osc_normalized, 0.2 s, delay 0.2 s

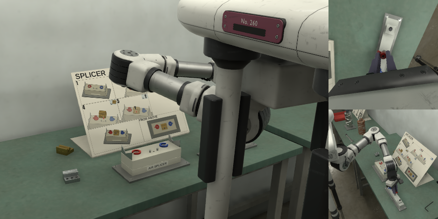R 574 -215 80, 13 -17 -98, -82 -58 -1, 16. Base. Camera -458 577 595, 84 -43 -33, -45 -89 2

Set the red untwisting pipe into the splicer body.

[0.029, 0.189, 0.141, 0.011, 0.032, 0.232, 0.99, 0.000, 0.000, 0.000]
